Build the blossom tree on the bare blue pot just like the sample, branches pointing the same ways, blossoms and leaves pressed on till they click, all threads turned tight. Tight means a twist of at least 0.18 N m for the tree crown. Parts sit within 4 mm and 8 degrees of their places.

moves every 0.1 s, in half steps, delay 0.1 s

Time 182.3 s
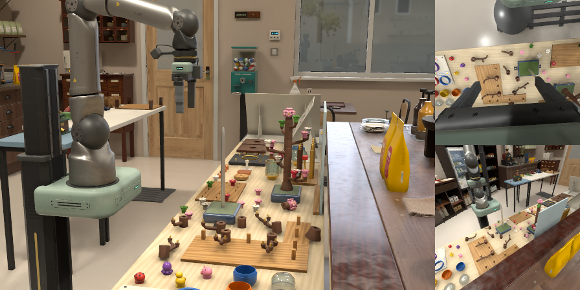C511 R479544594500600500521500598110e400471636

hold
R511506496499496498500
R531516492500492494460
R556532484503486489460
R579548479503480484468
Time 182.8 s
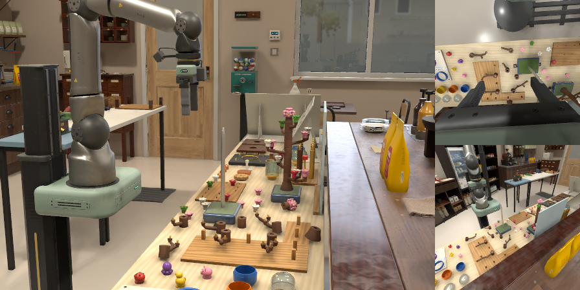C511 R483547593503600500516499599077e402471634

R593560475503478482500
R593564475502478480500
R593564475504480480500
R592564473504482480500
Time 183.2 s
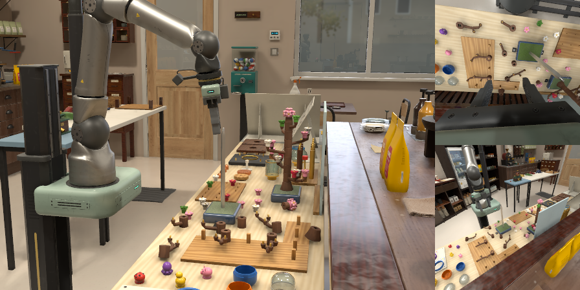C511 R503560587516599505500496600060e416472625

R592566473505484482500
R588566474505486482500
R590566473505486482500
R590564473507488483500
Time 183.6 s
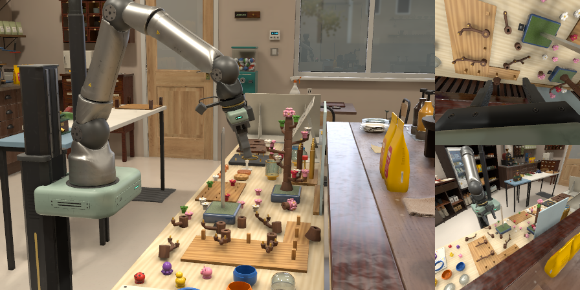C511 R523574581528596511487493599060e432478613

R590566473507488483500
R588566474507488481500
R589566476508486481500
R589566476508486481500
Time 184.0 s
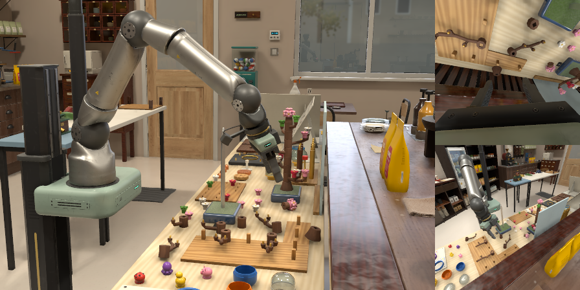C511 R542589576538591519476489596060e447489599

R588568478508486481500
R583572484508486481500
R566568489505490484500
R541554497503494491500
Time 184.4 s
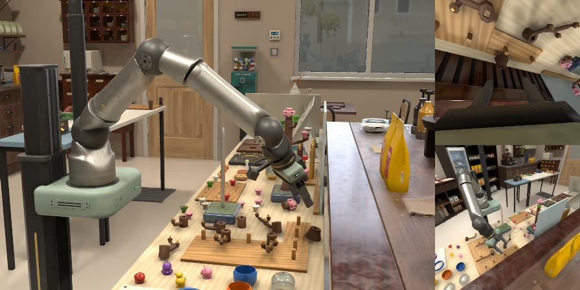C511 R561604572546584529464487593060e459507584

R520532502
R509514501
hold
hold
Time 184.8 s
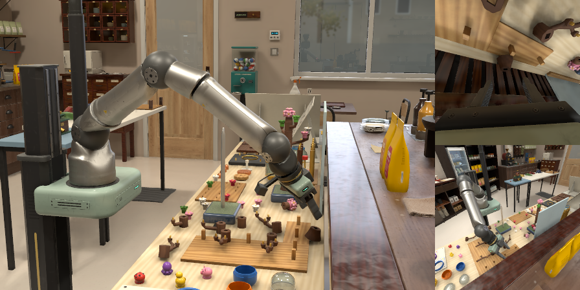C511 R565610572548582531462487592060e464516580

R500502500
R503514503500502500500
R508532506
R516550510500504500500
R518558511
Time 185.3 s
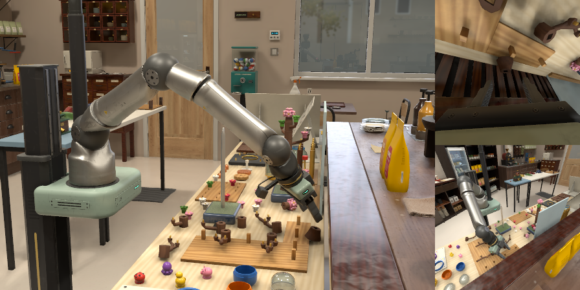C511 R566614573548582531463487592060e465518580

R516554510
R513544506
R508530506
R506520504
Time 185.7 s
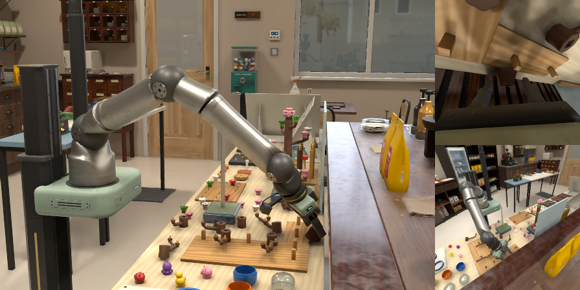C511 R569625575549582530464487593060e469525579

R503510501
hold
R500500500
R500500500500502500497
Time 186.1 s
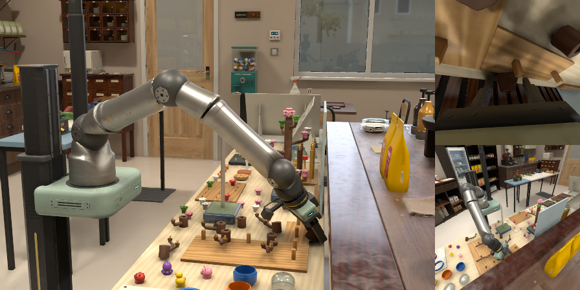C511 R570628575549582530464487593060e470527579

hold
R500500500500500500497
hold
R500500500500500500497
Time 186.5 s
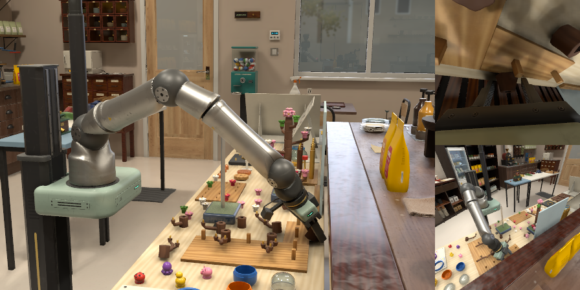C511 R570628575549582529465487593054e470527579

hold
R500500500500500500497
hold
R500500500500500500497
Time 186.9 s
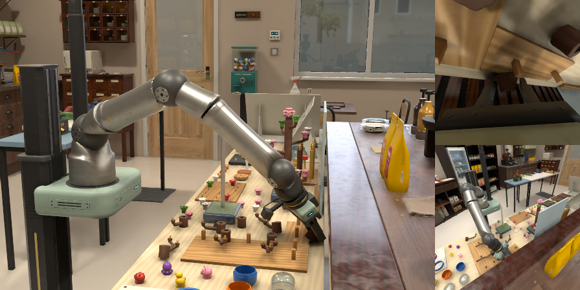C511 R570628575549582529465487593048e470527579

hold
R500500500500500500497
hold
R500500500500500500497
hold
R500498500500500500497
hold
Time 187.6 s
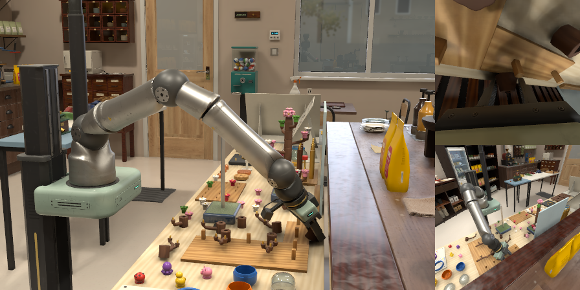C511 R570628575549582530465487593043e470527579

hold
hold
R496484499
R491462497500498500500
R480434498500492500500
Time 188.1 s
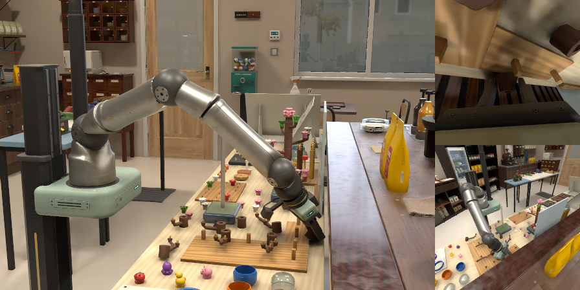C511 R570627575549582530465487593043e470526579

R469416502500484500500
R460416513500474500500
R455424525500466500500
R455438531502462499500
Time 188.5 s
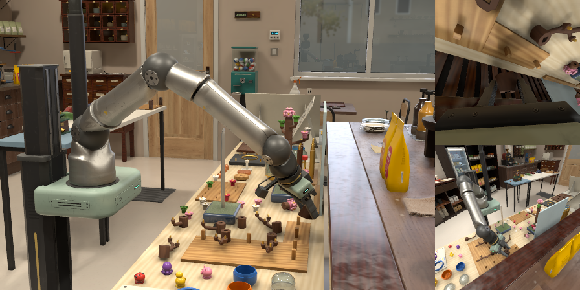C511 R563610576546582535454488588043e463515580

R456446533502462499500
R458452532502462499500
R457452537502460499500
R453450538501462497500
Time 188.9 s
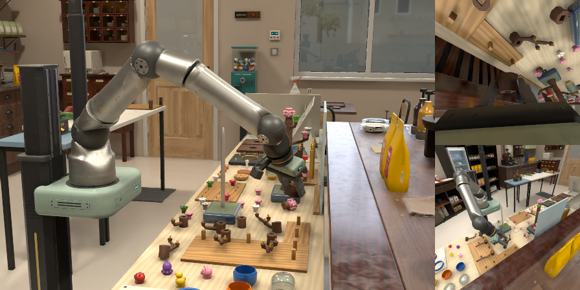C511 R555599582536582545434488574043e457509580

R450446541501462497500
R447442544503462497500
R444440547503462495500
R439436551503462495500
